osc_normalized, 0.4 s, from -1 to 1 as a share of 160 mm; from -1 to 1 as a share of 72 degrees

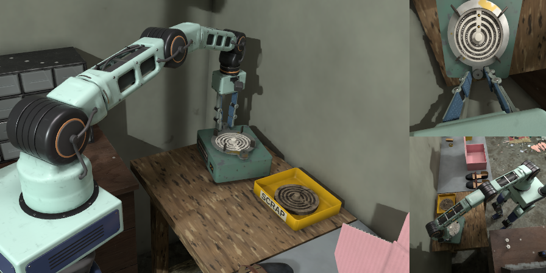R 722 106 109, -1 1 -100, -96 29 1, 38. Base. Camera -310 -622 792, 68 53 -51, 64 -77 5

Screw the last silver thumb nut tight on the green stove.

[-0.006, -0.001, 0.093, 0.000, -0.007, 0.007, 0.40, 0.000, 0.000, 0.000]
